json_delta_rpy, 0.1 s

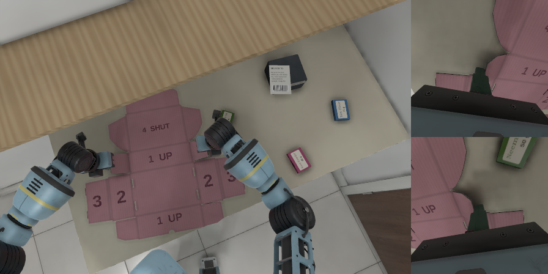R 573 -193 41, 2 13 -99, 0 -99 -13, 0. L 573 168 42, -1 -13 -99, 0 -99 13, 0. Base. Camera 365 -133 1069, 24 -5 -97, -18 -98 1

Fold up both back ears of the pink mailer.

{"right": {"position": {"x": -0.1, "y": 11.8, "z": 7.6}, "rotation": {"roll": -0.1, "pitch": 0.0, "yaw": 0.0}}, "left": {"position": {"x": -0.2, "y": -12.2, "z": 7.4}, "rotation": {"roll": 0.2, "pitch": 0.1, "yaw": 0.0}}}
